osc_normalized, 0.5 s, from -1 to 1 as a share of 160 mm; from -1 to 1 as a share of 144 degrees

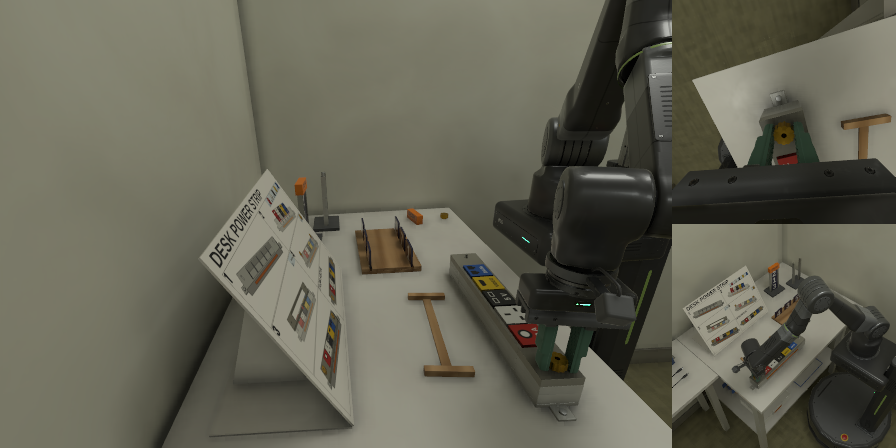R 362 467 65, 0 0 -100, 98 -21 0, 24. Base. Camera 651 807 418, -1 -93 -37, -100 3 -6

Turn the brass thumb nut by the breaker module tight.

[-0.003, 0.002, 0.000, 0.000, 0.000, -0.014, 0.27, 0.000, 0.000, 0.000]
